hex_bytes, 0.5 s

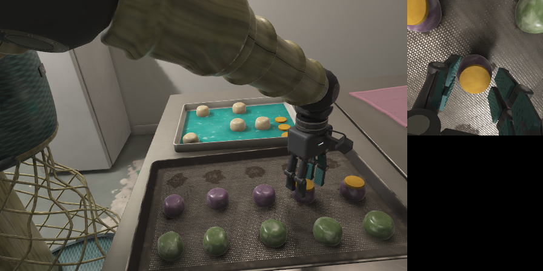R 195 441 512, 0 100 0, -85 0 -53, 51. Base. Camera 496, -5 49 87, 99 11 0

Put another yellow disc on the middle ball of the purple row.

79D7AB6528037FF80E8AC800800800
